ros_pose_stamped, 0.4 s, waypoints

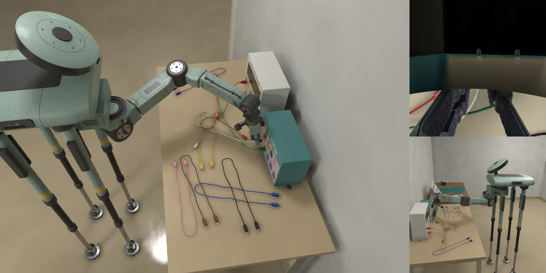R 852 -29 61, 24 1 -97, 1 -100 0, 21. Base. Camera 477 -896 1175, 9 63 -77, 99 -14 0
pose: {position: {x: 0.8520, y: -0.0291, z: 0.0607}, orientation: {x: -0.993, y: -0.007, z: -0.121, w: 0.002}}
gripper: {position: 0.0210}
base: {forward: 0.0000, left: 0.0000, turn_left: 0.000}

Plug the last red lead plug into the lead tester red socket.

pose: {position: {x: 0.8360, y: -0.0187, z: 0.0773}, orientation: {x: -0.991, y: 0.058, z: -0.121, w: -0.006}}
gripper: {position: 0.0339}
base: {forward: 0.0001, left: 0.0000, turn_left: 0.000}
